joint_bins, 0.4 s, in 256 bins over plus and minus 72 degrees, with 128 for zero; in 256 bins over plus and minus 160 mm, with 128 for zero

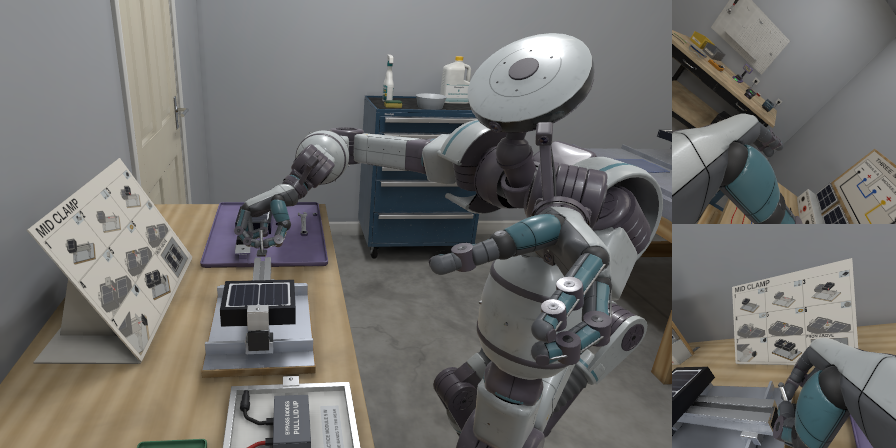R joints 105 71 -68 132 51 -56 105, 690 -169 100, 23 65 -72, 94 -34 0, 0, tips 24 45 133, 27 68 136, 9 55 79. L joints 81 20 20 136 -15 -105 78, 637 525 364, 97 7 -24, 7 -100 -1, 119, tips 21 14 152, 30 -130 154, 6 -130 154. Torso joints 314. Base. Camera 941 859 612, -36 -85 -39, -93 38 3

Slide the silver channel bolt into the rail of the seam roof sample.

128 127 128 128 127 127 129 0 128 128 128 128 128 128 128 128 128 128 128 128 128 128 128 128 255 128 128 128 128 128 128 128 128 128 128 128 128 128
